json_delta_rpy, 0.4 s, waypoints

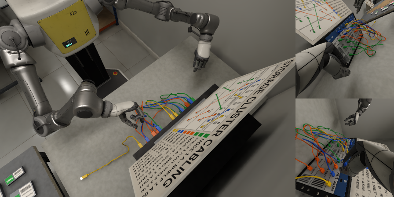R 680 -37 285, 71 3 -71, -1 100 4, 9, tips 16 33 134, 17 68 136, 7 47 80, -11 43 71. L 621 420 192, 13 -21 -97, -66 71 -25, 14, tips 15 -29 134, 17 -71 136, 7 -47 80, -11 -43 71. Base. Camera 828 -102 941, -29 24 -93, 65 76 -1

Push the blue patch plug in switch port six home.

{"right": {"position": {"x": -19.0, "y": 46.0, "z": 27.0}, "rotation": {"roll": -1.4, "pitch": -0.1, "yaw": -0.5}, "thumb": {"thumb_x": -0.3, "thumb_y": 0.0, "thumb_z": 0.0}, "index": {"index_x": -0.2, "index_y": -0.2, "index_z": 0.0}, "middle": {"middle_x": 0.0, "middle_y": -0.7, "middle_z": -0.8}, "ring": {"ring_x": 0.0, "ring_y": 0.2, "ring_z": -0.4}}, "left": {"position": {"x": 0.0, "y": 0.4, "z": -0.2}, "thumb": {"thumb_x": 0.2, "thumb_y": -0.6, "thumb_z": 0.0}, "index": {"index_x": -0.2, "index_y": 0.1, "index_z": 0.0}, "middle": {"middle_x": -0.1, "middle_y": 0.1, "middle_z": 0.0}, "ring": {"ring_x": 0.0, "ring_y": -0.6, "ring_z": -0.4}}, "base": {"forward": -0.1, "left": 0.0, "turn_left": 0.0}}
